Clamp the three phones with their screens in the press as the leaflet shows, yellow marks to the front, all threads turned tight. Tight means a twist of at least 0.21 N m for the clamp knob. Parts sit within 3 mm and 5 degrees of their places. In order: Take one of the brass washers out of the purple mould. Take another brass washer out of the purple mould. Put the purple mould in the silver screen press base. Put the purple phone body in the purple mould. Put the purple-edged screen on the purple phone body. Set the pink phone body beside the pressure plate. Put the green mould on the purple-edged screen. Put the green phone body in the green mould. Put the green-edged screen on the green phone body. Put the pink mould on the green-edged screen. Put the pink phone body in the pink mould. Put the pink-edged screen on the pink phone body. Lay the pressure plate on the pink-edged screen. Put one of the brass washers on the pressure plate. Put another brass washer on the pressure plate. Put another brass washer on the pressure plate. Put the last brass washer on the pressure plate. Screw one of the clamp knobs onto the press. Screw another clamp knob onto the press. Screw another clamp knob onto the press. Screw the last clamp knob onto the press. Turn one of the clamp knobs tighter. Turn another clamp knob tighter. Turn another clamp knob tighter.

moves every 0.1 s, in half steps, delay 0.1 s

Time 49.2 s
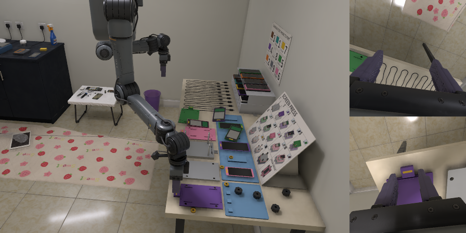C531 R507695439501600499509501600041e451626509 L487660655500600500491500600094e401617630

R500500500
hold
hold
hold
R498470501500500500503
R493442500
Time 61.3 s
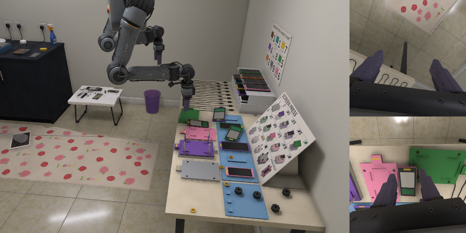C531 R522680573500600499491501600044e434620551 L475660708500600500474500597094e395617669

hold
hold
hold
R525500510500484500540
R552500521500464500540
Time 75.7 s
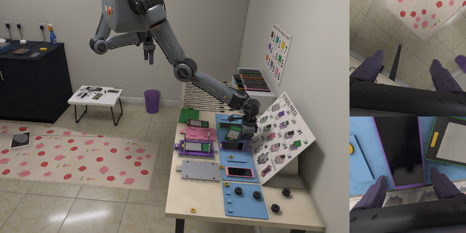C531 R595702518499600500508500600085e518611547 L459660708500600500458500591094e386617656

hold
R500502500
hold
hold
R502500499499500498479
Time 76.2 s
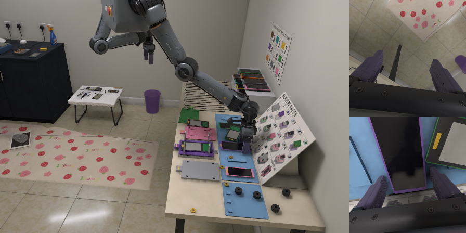C531 R595704518499600500508500600085e518611547 L459660708500600500458500591094e386617656

hold
hold
hold
hold
hold
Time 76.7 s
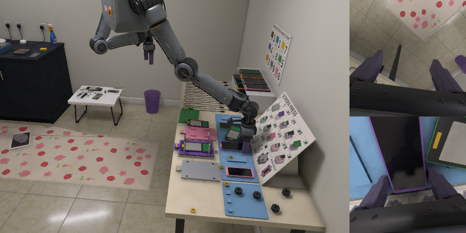C531 R595704518500600500508500600070e518611547 L459660708500600500458500591094e386617656

R500496500
R500486500
R500474506
R502472537
R504476572
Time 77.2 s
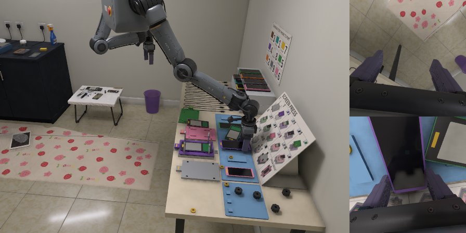C531 R595700519500600500509500600070e515614549 L459660708500600500458500591094e386617656

R507484598
R507492606
R510496607
R510498607
R508500608
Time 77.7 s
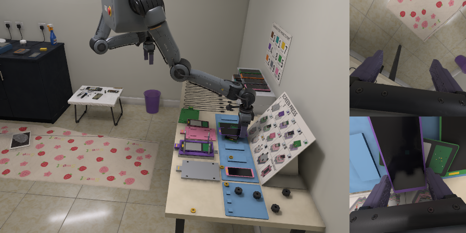C531 R597697546500600500508500600070e511616561 L459660708500600500458500591094e386617656

R506502609501500502500
R507502606
R509500606
R508502602
R506506596
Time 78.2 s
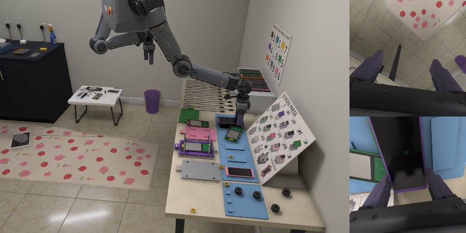C531 R599697576499600500509500600070e515614572 L459660708500600500458500591094e386617656

R505512576
R504516551
R502510522
hold
R500500500
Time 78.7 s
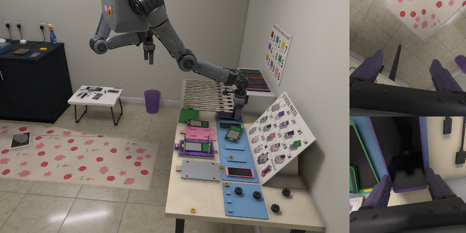C531 R600700590499600500508500600070e519610577 L459660708500600500458500591094e386617656

hold
R500502500
R500510500499500498500
R502518499
R500518500
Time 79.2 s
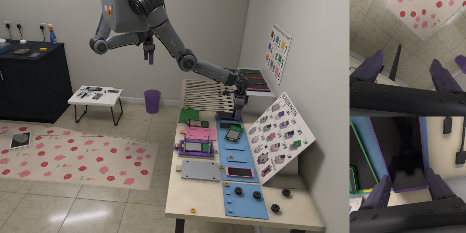C531 R600702590500600499508501600070e520610578 L459660708500600500458500591094e386617656

R502510499
R500506500
hold
hold
R500500500499500498512
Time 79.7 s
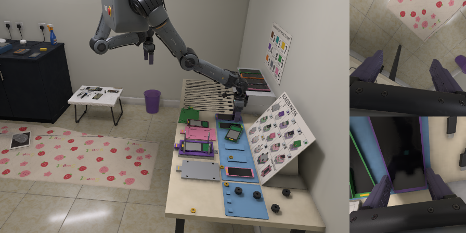C531 R600704590500600500508500600070e521609578 L459660708500600500458500591094e386617656

hold
hold
hold
hold
hold
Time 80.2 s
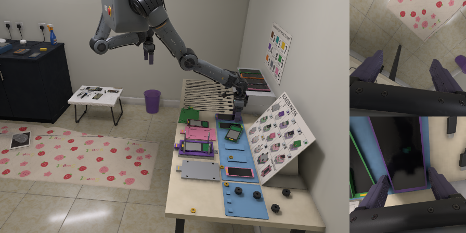C531 R600704591501600499508501600082e520609578 L459660708500600500458500591094e386617656

R500498500
R500484500
R500470500501500502500
R500462500
R500462500
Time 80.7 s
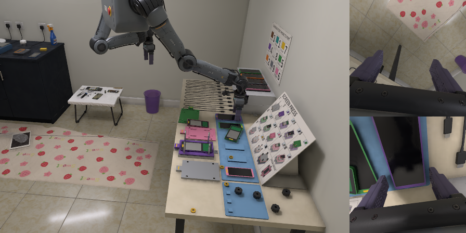C531 R601698590500600500508500600082e518611577 L459660708500600500458500591094e386617656

R498476501
hold
hold
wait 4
R501500498
hold
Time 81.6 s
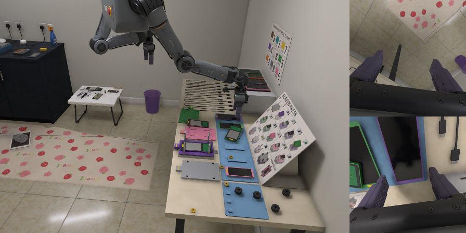C531 R600695590500600500508500600082e516612577 L459660708500600500458500591094e386617656

hold
hold
R498480501500500500503
R490460501
R461460503
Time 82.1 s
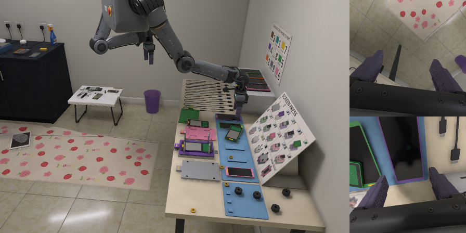C531 R600692590501600500509500600082e514614576 L459660708500600500458500591094e386617656

R435472506501498502500
R431486507
R447496505
R473500501
R492500500
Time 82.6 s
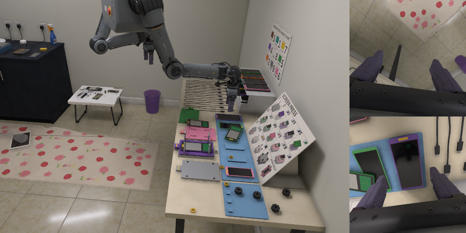C531 R586687591500600500508500600085e500621572 L459660708500600500458500591094e386617656

hold
R500500500
hold
hold
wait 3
R506520500
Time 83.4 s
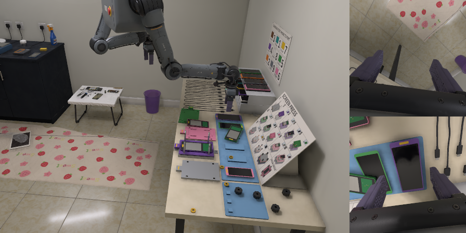C531 R586686591500600500508500600085e500621572 L459660708500600500458500591094e386617656

R513542501
R517554501
R515556500
R508548500
R504536501
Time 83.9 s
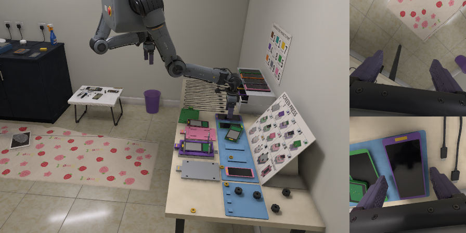C531 R589700592499600500508500600085e506618576 L459660708500600500458500591094e386617656

R500526500
R500516500
R500508500
hold
hold
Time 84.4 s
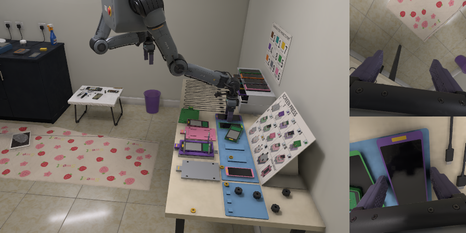C531 R589704592500600500508500600085e507617577 L459660708500600500458500591094e386617656

hold
R499500498500502500480
R500500500
hold
hold
hold
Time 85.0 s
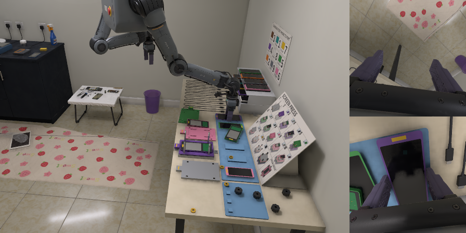C531 R589704592500600500509500600070e507617577 L459660708500600500458500591094e386617656

hold
R500498500
R500488500
R498476494
R491470467500498500500
R483474438500496500500
R474484416500494500500
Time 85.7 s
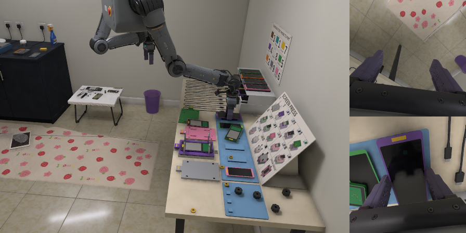C531 R588699587500600500507500600070e502620573 L459660709500600500458500591094e387617656

R471492406500494500500
R468496403500494500500
R470498401498494501500
R470500402498494501500
R471500406500494500500
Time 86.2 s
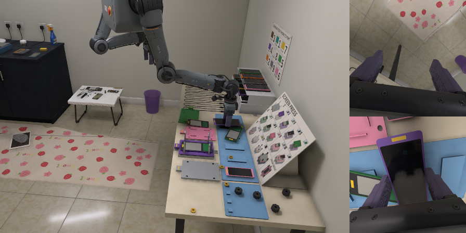C531 R580697561500600499502501600070e491624563 L459660708500600500458500591094e387617656

R477500426500494500500
R483500449
R492500473
hold
hold
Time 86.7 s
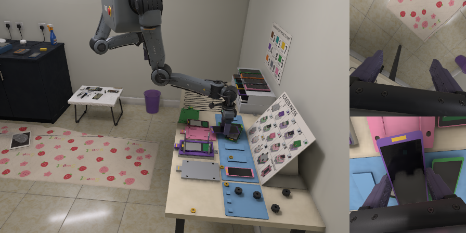C531 R575697546500600500498500600070e488625561 L459660708500600500458500591094e386617656

hold
hold
hold
B499504495
B495516481
B490530463
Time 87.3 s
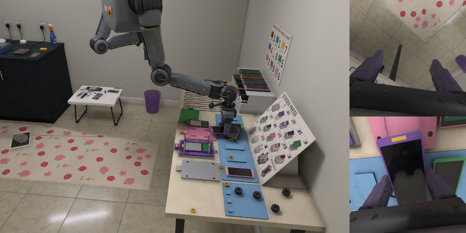C531 R573696544500600499501501600070e485624562 L460661709500600500460500592094e386617659

B487539452
B487540451
B490533461
B494518478
hold
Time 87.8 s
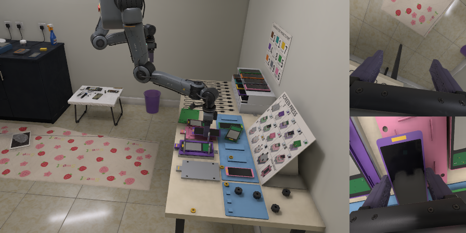C531 R547697541500600500516500599070e464625570 L461660721500600500474500597094e381617681

hold
hold
hold
hold
hold
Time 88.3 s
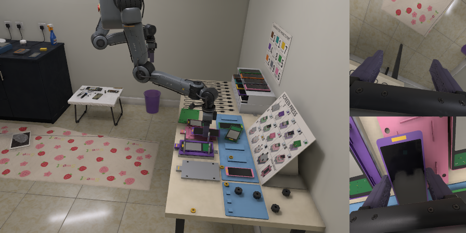C531 R548697540500600499515501599070e465624569 L461660720500600500474500597094e381617680

hold
hold
R500496500
R500474500
R498448496
R489430477500498500500
